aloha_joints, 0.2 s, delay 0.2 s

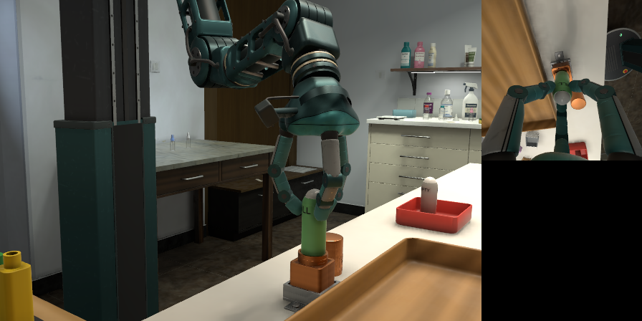R joints 38 23 83 -12 -68 -162, 457 -317 127, 0 0 -100, -57 82 0, 26, tips 0 -21 152, 19 11 152, -18 10 152. Torso joints 838. Base. Camera 610 -915 274, -39 91 -15, 92 40 1
[0.655, 0.395, 1.450, -0.214, -1.180, -2.820, 0.17, 0.000, -0.021, 0.152, 0.019, 0.011, 0.152, -0.018, 0.010, 0.152, 0.838, 0.000, 0.000, 0.000]

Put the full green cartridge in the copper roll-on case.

[0.656, 0.385, 1.317, -0.230, -1.041, -2.785, 0.07, 0.000, -0.006, 0.145, 0.000, 0.000, 0.141, 0.002, 0.001, 0.141, 0.838, 0.000, 0.000, 0.000]
